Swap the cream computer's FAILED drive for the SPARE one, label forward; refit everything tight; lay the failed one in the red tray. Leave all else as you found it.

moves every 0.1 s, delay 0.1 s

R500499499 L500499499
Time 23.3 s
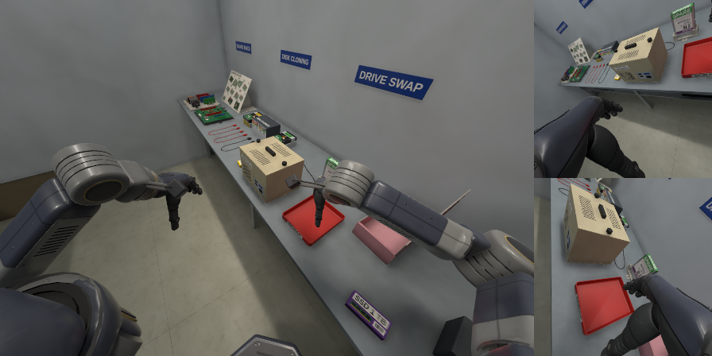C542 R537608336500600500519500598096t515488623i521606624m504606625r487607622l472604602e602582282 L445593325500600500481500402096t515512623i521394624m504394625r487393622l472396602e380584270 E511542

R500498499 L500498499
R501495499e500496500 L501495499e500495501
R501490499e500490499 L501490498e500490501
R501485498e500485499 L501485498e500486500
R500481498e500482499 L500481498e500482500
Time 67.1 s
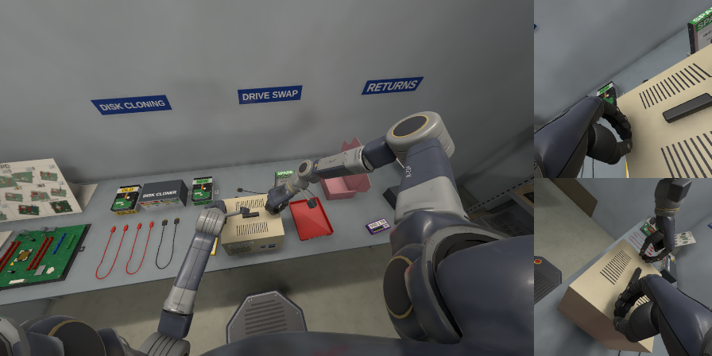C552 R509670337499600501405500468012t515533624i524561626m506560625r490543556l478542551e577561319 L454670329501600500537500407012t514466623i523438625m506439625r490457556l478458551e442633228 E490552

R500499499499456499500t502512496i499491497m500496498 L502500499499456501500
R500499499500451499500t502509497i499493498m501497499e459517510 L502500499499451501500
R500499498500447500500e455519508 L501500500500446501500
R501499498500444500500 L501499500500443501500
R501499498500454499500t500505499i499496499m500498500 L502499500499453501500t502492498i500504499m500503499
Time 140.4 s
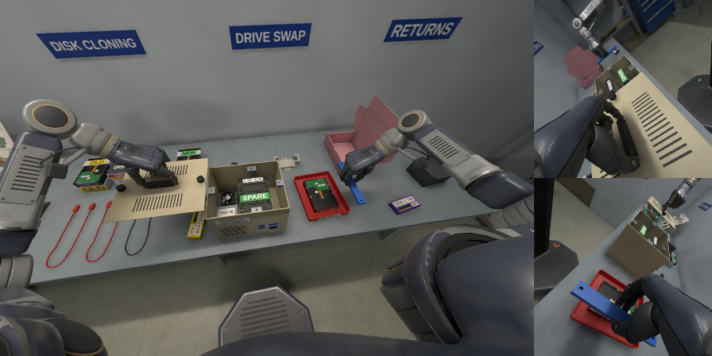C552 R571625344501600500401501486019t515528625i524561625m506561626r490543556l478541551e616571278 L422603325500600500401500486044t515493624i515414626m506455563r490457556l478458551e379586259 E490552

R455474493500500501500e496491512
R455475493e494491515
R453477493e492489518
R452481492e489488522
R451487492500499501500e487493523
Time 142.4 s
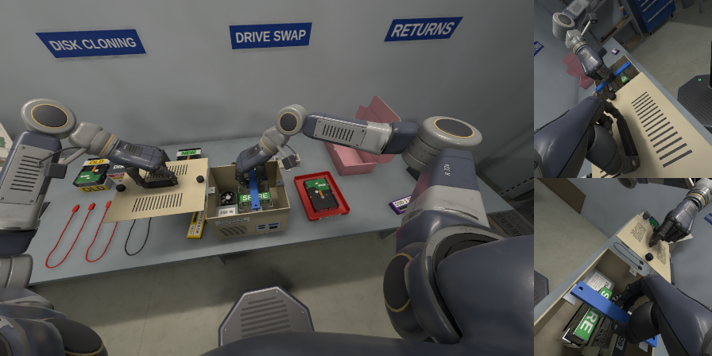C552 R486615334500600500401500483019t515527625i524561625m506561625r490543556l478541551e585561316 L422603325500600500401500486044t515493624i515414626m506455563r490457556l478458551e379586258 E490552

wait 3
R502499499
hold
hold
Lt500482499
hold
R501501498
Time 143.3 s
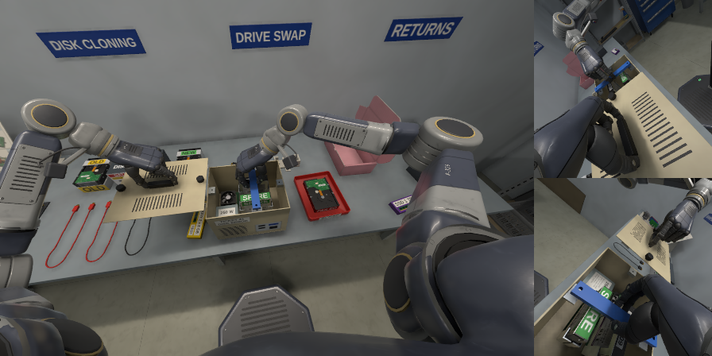C552 R487614334500600500401500483019t515527625i524561625m506561625r490543556l478541551e585561315 L422603325500600500401500486044t515493624i515414626m506455563r490457556l478458551e380586258 E490552

R501504497501501500500
R502505498501502501500
R501505499
R501505499
R501504499
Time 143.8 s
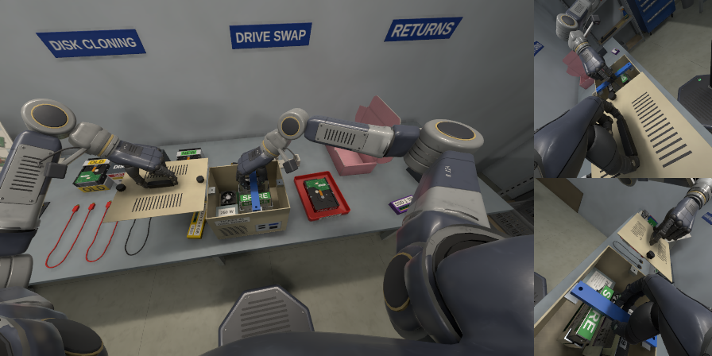C552 R487616333499600501401500485019t515527625i524561625m506561625r490543556l478541551e586562315 L422603325500600500401500486044t515493624i515414626m506455563r490457556l478458551e380586258 E490552

R501504499
R501504499
R500503498
hold
hold
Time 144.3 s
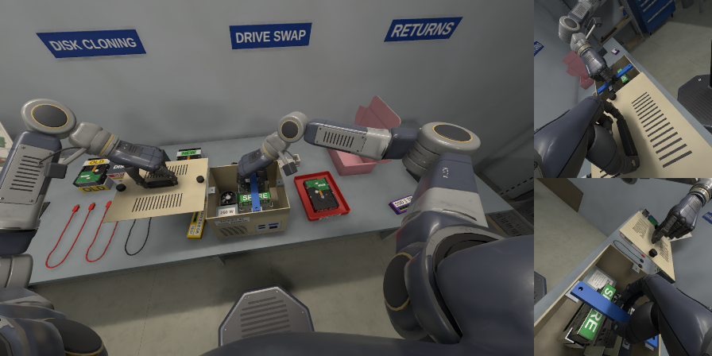C552 R487619333499600501401499485019t515527625i524561625m506561625r490543556l478541551e586563315 L422603325500600500401500486044t515493624i515414626m506455563r490457556l478458551e379586259 E490552

R501505499t502524492i498489496m500489495r500500501
R501508499t504537485i497483493m499483492r500499501e498500501
R501511499t505544480i496480491m498480490e498501501
R501513498500500499500t505544479e497506501
R501516498t506545478i498481492m497481491r499501499
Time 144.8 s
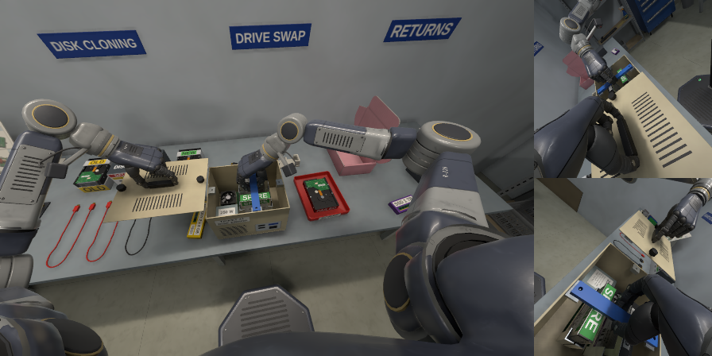C552 R486619334499600502401499486017t515527625i522559624m510559624r490543557l478541551e585563316 L422603325500600500401500486044t515493624i515414626m506455563r490457556l478458551e379586259 E490552

R502517498
R502516498
hold
R502516499
hold
R502515499
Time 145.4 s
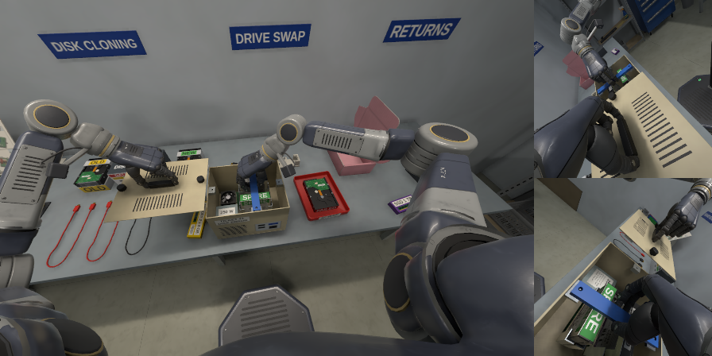C552 R486620334499600502401499486017t515526625i524558624m506558623r490543556l478541551e585564316 L422603325500600500401500486044t515493624i515414626m506455563r490457556l478458551e379586260 E490552

R502511499
R502505499
R501500498
R501497498
R501496498
hold
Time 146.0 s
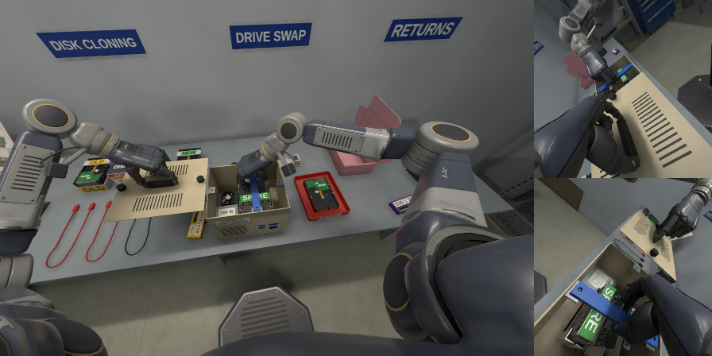C552 R487619333500600501401500485017t515526625i525559624m506559624r490543556l478541551e585563315 L422603325500600500401500486044t515493624i515414626m506455563r490457556l478458551e380586259 E490552

hold
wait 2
R501499498t502525492i498491496m500490495
R501500498t500499500i500499500m500499500
R501500498t500499500i500502500m500501500
Rt500498500i500503500m499503500
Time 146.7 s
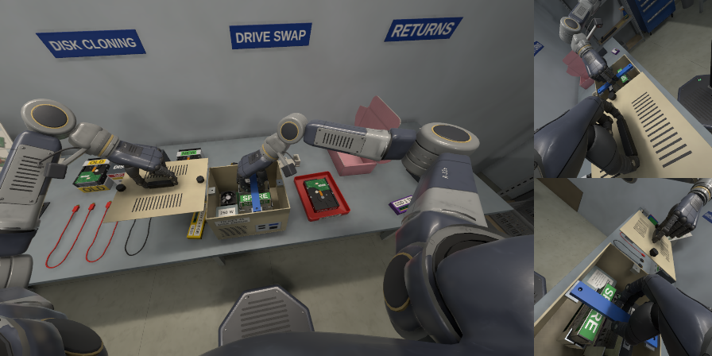C552 R487619333499600501401499486019t515525625i525559624m507559625r490543556l478541551e586564315 L422603324500600500401500486044t515493624i515414626m506455563r490457556l478458551e380586258 E490552

R501501499t500498499i500504500m500504500
R501499500t501495499i500508500m500509500r500499502l500499502
R501490499500502500500t501495499i500509500m500510500r500498505l501497503e499491501 Lt502482499
R503480499500505500500t500498500i499508501r500499504l500498505e503485499
R510475497500508500500t500501500m500504501r500498506l500499503e512483494
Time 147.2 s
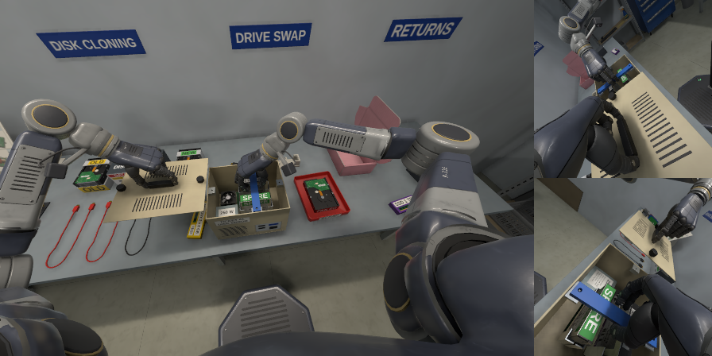C552 R487618333500600501401500486033t515520624i525567624m506568625r490542558l478540553e586562315 L422603325500600500401500486044t515493624i515414626m506455563r490457556l478458551e380586258 E490552

R520475495500510500500r500499505l500500502e520482487
R534479494500511500500t500502500l501500502e532484477
R545484492499512500500e539491468
R550486492499513500500r500500502l501500502e539492462
R551487492500513500500e537494457
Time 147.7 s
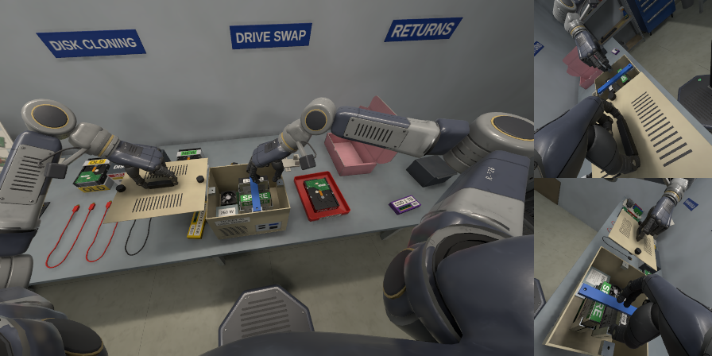C552 R500606331500600501400500506036t515521624i524572625m506572626r490541565l478539557e600553305 L422603325500600500401500486044t516493625i515414626m506455563r490457556l478458551e380586258 E490552

R550487491500512500500l500500502e534494453
R549486491499512500500e529497452
R545487492499511500500e523498454
R540489493499510500500e516497459
R531492495499508499500
